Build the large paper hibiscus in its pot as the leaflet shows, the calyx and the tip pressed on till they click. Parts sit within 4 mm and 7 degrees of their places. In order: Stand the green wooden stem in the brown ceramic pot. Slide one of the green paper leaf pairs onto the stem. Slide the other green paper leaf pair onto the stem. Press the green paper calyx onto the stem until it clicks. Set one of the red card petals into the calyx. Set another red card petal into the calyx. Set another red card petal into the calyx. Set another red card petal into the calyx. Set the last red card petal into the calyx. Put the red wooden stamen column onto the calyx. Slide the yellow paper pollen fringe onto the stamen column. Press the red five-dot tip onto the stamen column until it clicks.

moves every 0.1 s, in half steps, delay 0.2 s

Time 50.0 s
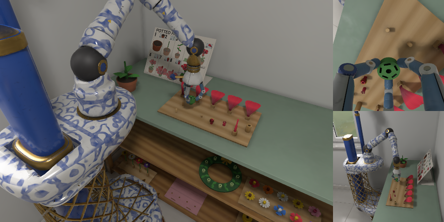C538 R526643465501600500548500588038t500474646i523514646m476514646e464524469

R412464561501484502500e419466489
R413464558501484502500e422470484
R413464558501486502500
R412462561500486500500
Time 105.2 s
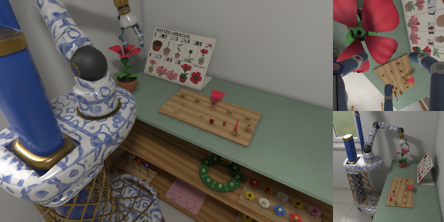C538 R466598518526596506595473514089t500448646i545526647m455526647e394523456

R598530459498476501500
R596542460500478500500
R594546461500478500500
R594546461500476500500e586486524
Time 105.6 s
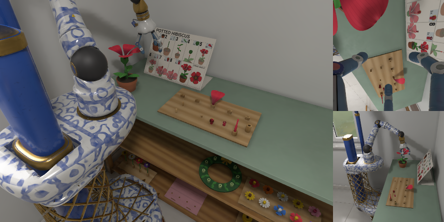C538 R488604509523597510591475532089t500447646i545526647m455526647e410516460

R594546461500476500500e589492522
R595546463500476500500e594498518
R595546463502476499500e600504516
R595546463502476499500e603510513
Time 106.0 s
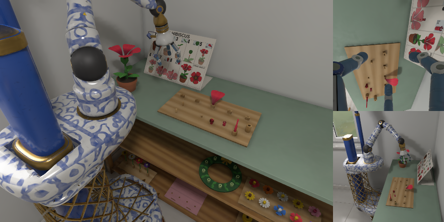C538 R509615501520597513584476549089t500447646i545526647m455526647e430515465

R594546461502476499500e604516510
R594546461502476499500
R596548460502476499500
R597548462501478497500
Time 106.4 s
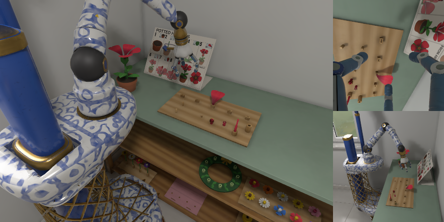C538 R530625492517597517573476563089t500447646i545526647m455526647e453518467

R595548463501478497500
R593546463502476499500e596548488
R587544465504478499500e587552487
R576540470503482497500
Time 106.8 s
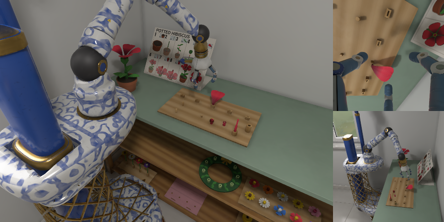C538 R551636484515597520561475575089t500447646i545526647m455526647e476528466

R557528477503486497500
R537518484502490499500
R521510492
hold
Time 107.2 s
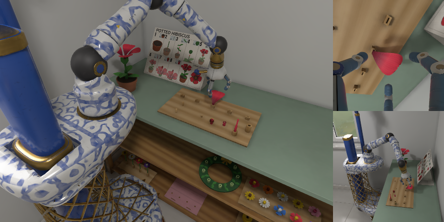C538 R564642478513596523552474581089t500447646i545526647m455526647e489536462

hold
hold
R496520495499498498500
R493540492
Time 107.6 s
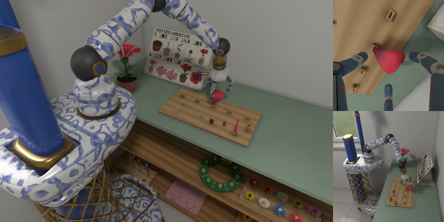C538 R565643478513596523551474582089t500447646i545526647m455526647e490537462

R495538491501498497500
R495528493
R497518499
R501510504
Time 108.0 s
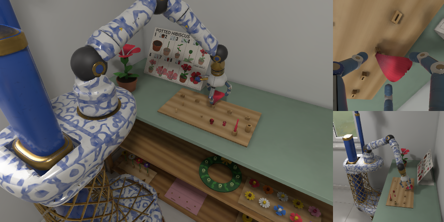C538 R564650477514596524550473582089t500447646i545526647m455526647e491538462

R505504507
R505500509t500503500i498499500m502499500
R505498507t500505500i496498500m504498500
R504500505t500505500
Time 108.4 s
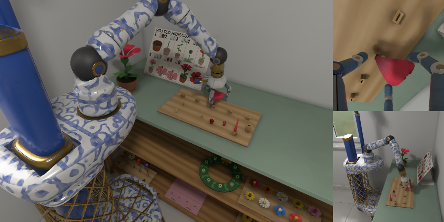C538 R565652478514596524550473582088t500448646i545526647m455526647e492540462

R501500504t500501500i499499500m502499500
Rt500501500i498499500m502499500
R501498502
hold
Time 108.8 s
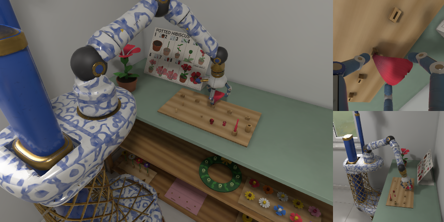C538 R565652479514596524550473582082t500452646i543524647m457524647e492541462

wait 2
R499498498
hold
R499494498
R499492498
R499492498
